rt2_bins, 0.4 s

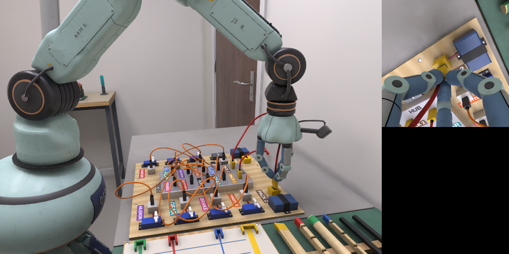R 505 -176 67, 0 0 -100, -89 -46 0, 4, tips 0 -12 146, 8 5 146, -8 3 146. Base. Camera 227 -670 367, 15 94 -31, 99 -17 -4

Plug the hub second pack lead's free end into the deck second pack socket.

0 128 128 127 128 128 128 255 128 128 128 128 128 128 128 128 128 128 128 128
